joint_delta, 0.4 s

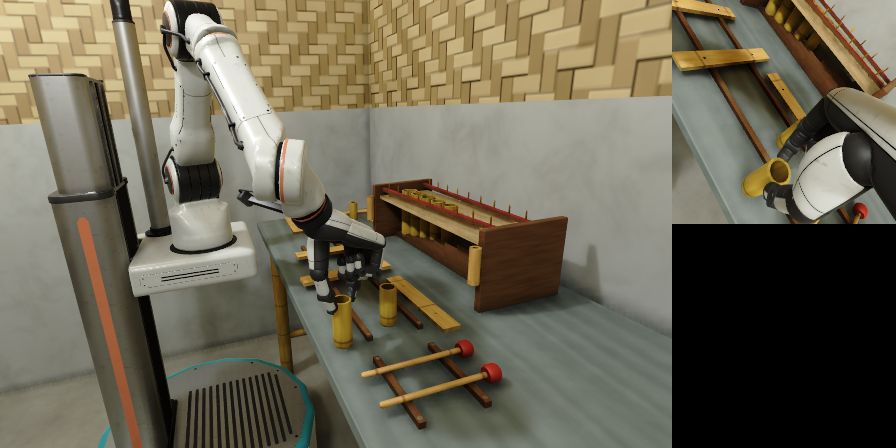R joints 75 25 105 17 79 -149, 305 -423 100, 1 0 -100, 86 51 1, 16, tips 21 39 176, 21 91 178, 9 62 94, -14 58 84, -30 58 76. Torso joints 417. Base. Camera 111 -1031 434, 28 91 -29, 95 -31 -4

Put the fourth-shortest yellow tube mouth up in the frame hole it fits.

R497474490480534514485t502524493i503477492m500502495r499501496l500501497 B500500500
